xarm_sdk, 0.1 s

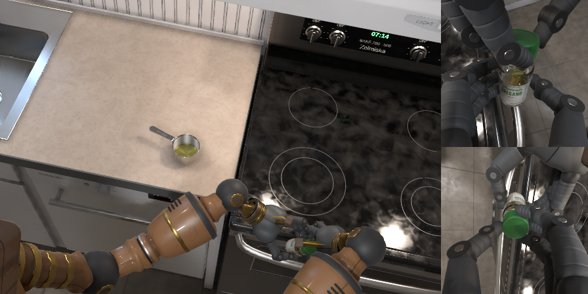R 724 -6 168, 0 41 -91, 52 78 35, 32, tips 0 -24 144, 23 10 146, 0 26 145, -23 10 146. L 722 24 116, 48 -65 -59, -87 -46 -19, 35, tips 0 27 144, 23 -25 147, 0 -26 146, -23 -26 146. Camera 231 -220 1306, 34 42 -84, 83 -55 7
right.set_servo_cartesian([724.2, -6.3, 168.3, 159.1, -12.3, 150.7])
right.set_gripper_position(214)
right.move_thumb(0.0, -23.7, 144.4)
right.move_index(23.0, 10.3, 145.6)
right.move_middle(0.0, 25.7, 145.1)
right.move_ring(-23.0, 9.8, 145.8)
left.set_servo_cartesian([721.8, 24.3, 116.3, -162.0, -51.4, -76.5])
left.set_gripper_position(239)
left.move_thumb(0.0, 27.1, 144.2)
left.move_index(23.0, -24.6, 146.6)
left.move_middle(0.0, -26.1, 145.9)
left.move_ring(-23.0, -25.8, 146.2)

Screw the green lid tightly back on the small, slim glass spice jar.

right.set_servo_cartesian([722.7, -4.3, 166.8, 166.0, -20.0, 125.2])
right.set_gripper_position(116)
right.move_thumb(0.0, 3.4, 133.2)
right.move_index(23.0, -3.3, 139.9)
right.move_middle(0.0, 6.2, 138.9)
right.move_ring(-23.0, -0.4, 141.6)
left.set_servo_cartesian([722.0, 24.7, 117.7, -162.1, -51.4, -76.2])
left.set_gripper_position(137)
left.move_thumb(0.0, -2.3, 131.8)
left.move_index(23.0, -9.2, 142.3)
left.move_middle(0.0, -8.6, 140.2)
left.move_ring(-23.0, -7.2, 139.5)
